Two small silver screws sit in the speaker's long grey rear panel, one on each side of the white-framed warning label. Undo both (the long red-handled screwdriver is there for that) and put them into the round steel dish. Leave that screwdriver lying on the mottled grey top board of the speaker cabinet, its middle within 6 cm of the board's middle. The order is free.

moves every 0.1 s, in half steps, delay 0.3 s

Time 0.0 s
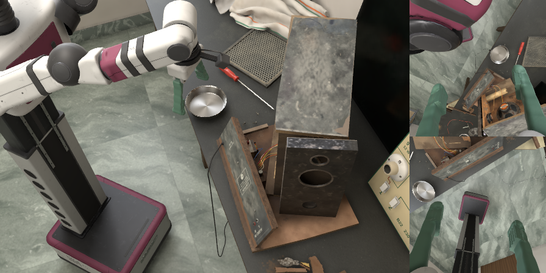C554 R474710434500600500453500412100e417668423 L425683515500600500547500588100e403647567

hold
R504492497501502496500
R522468488505512485500e497498484
R544432472510526468500e495494464
R555400457516536454500e491490453
R550388450519538452500
R533404457517530460500
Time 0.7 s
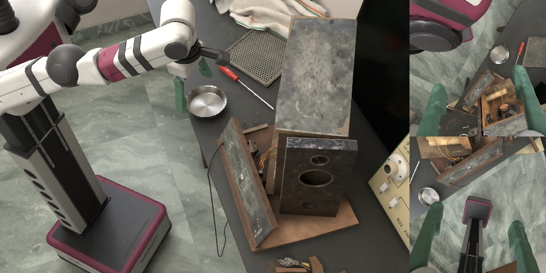C554 R478704433509600502448507415100e416667422 L425683515500600500547500588100e403647567

R516444477512516475500
R507480493504506491500
hold
hold
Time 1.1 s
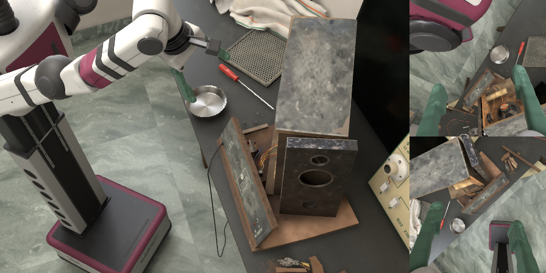C554 R486683423540591508435535432100e414664411 L425682514500600500547500588100e404647567

hold
hold
hold
R498500498
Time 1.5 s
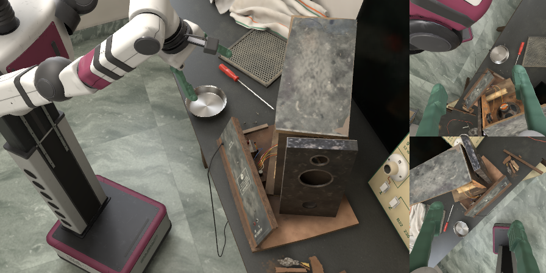C554 R487682423542590509435537434100e414665410 L425683515500600500547500588100e403647567

R498500498
hold
hold
hold
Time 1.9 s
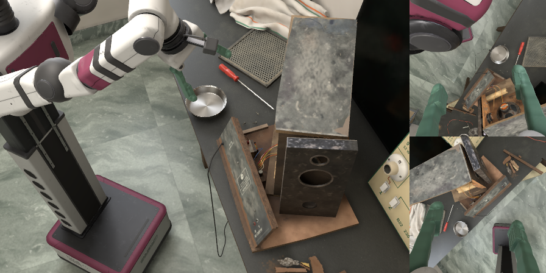C554 R487682423542590509435537433100e414665410 L425683514500600500547500588100e403647567

hold
R500504500 L498504498
R500512500e502516498 L498512498e498512498
R500522500e500524500 L500520500e498522498
R500530500500500500500e500532500 L502530500e498532498
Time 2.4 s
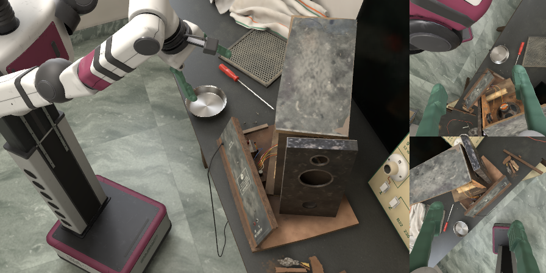C554 R487682423542590509435537433100e414665410 L425683515500600500547500588100e403647567

R500538500e502542498 L502538500e502538500
R500548500e505554495 L500546500e507544503
R500546500e503552495 L500546500e505544505
R500542500e502546498 L500544500e502542502
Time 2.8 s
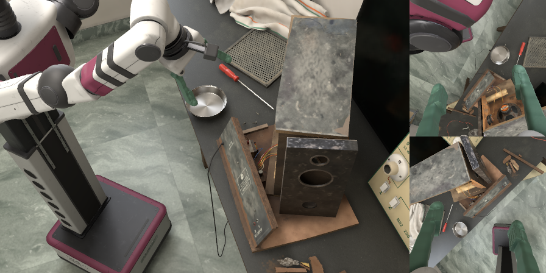C554 R487687423542590509435537433100e414670409 L425687514500600500547500588100e404651567

R498540500e500542500 L498540500e500540500
R498540500e500540500 L498538500e500540500
R498536500e498536500 L498536500e498538500
R500538500e500538500 L500538500e500540500
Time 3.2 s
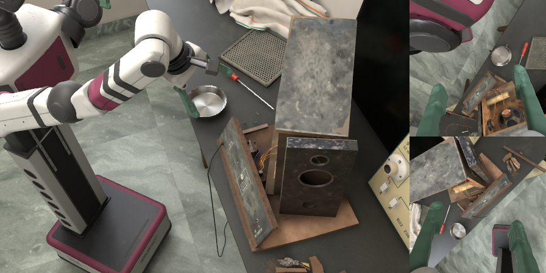C554 R487697423542590509435537433100e415681409 L425698514500600500547500588100e405661568

R500538498e500538500 L500538500e500538500
R500538500e500536500 L500536500e498538498
R500538500e500538500 L500538500e500540500
R500538500e500538500 L500540500e500540500
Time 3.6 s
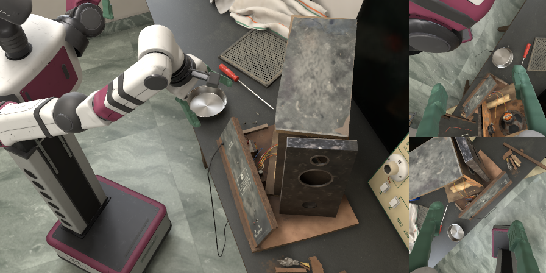C554 R487706423542590509435537433100e415690409 L425706514500600500547500588100e405670568

R500540500e500540500 L500540500e500540500
R500538500e500538500 L500538500e498538498
R498538500e500540500 L500538500e500540500
R498538500e500540500 L498540500e500540500
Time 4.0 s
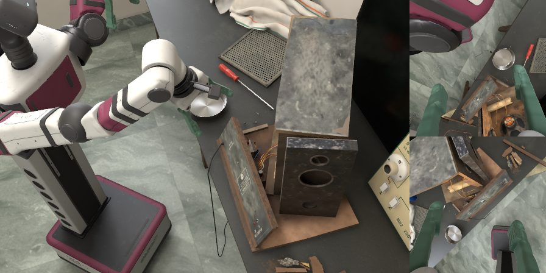C554 R487715423542590509435537434100e415699409 L425715514500600500547500588100e405678568

R500540498e500540500 L498540500e498540500
R500540500e500540500 L500540500e500540500
R500540500e500540500 L500538500e500540500
R500538500e500538500 L500538500e498538498
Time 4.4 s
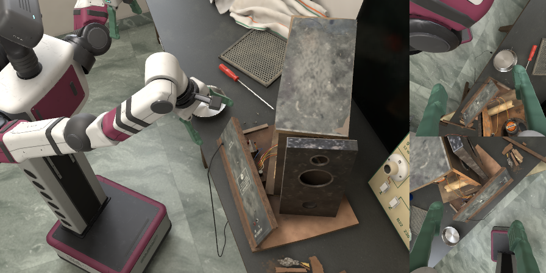C554 R487723423542590509435537433100e415708409 L425724515500600500547500588100e405687568

R500538500e500538500 L500538500e498538498
R500538500e500538500 L500538500e500538500
R500534500e498532502 L500534500e498536498
R500526500e493520505 L500526500e491532494
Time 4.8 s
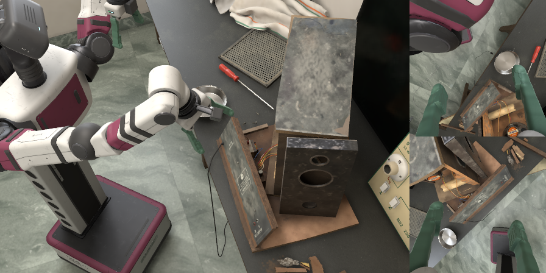C554 R487732423542590509435537433100e415716409 L425733515500600500547500588100e404696568

R498514498e495510505 L498516500e491520496
hold
L498500498
hold
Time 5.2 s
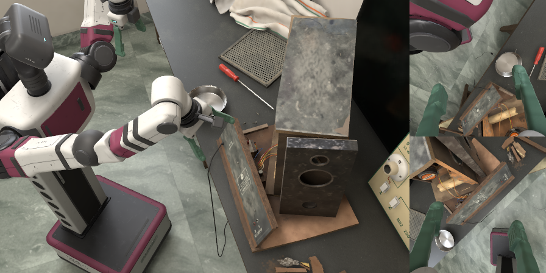C554 R487740423542590509435537434100e414723409 L425740515500600500547500588100e404704567

hold
hold
hold
L508500497498496500500
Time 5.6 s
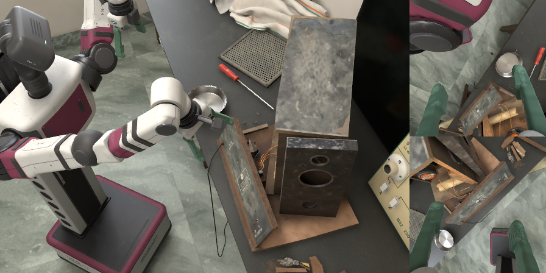C554 R487740423542590509435537433100e414723410 L425740514500600500547500588100e403705567

L523502490490488502500
L545504479482476503500
R502502502 L570508471475462507500
L594516468470450512500
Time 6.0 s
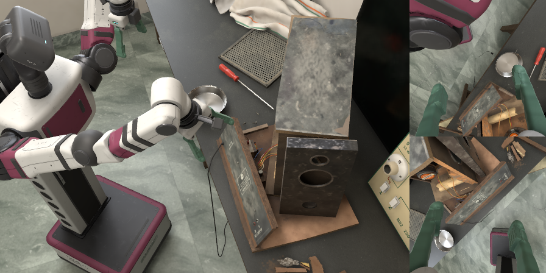C554 R487740423542590509435537433100e414723410 L426741514500600498544502590100e403705567

L615524471464436517500
L634538477461422521500
L649558493460408526500
L660582517463396531500
